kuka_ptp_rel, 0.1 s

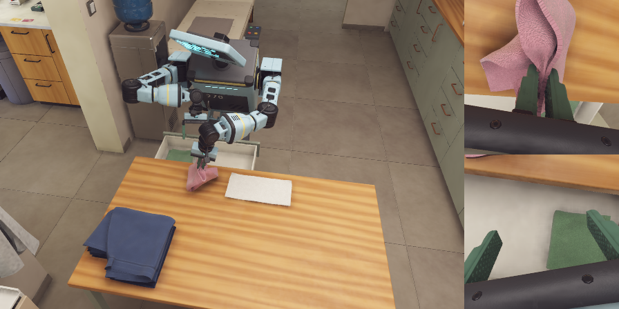R joints 132 31 -96 140 -114 91 -92, 411 -94 894, 50 2 -87, 32 -93 16, 98. L joints 124 6 -82 57 -85 87 -126, 629 -7 916, 2 -23 -97, 5 -97 23, 9. Torso joints 331. Base. Camera 1671 326 2033, -71 -13 -69, -17 98 0

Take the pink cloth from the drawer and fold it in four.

R: PTP_REL {A1 0.00, A2 0.05, A3 0.00, A4 0.02, A5 -0.01, A6 -0.02, A7 -0.01}
L: PTP_REL {A1 -0.38, A2 1.38, A3 -0.25, A4 2.89, A5 -0.42, A6 -0.48, A7 2.28}
L: GRIP(5.7)
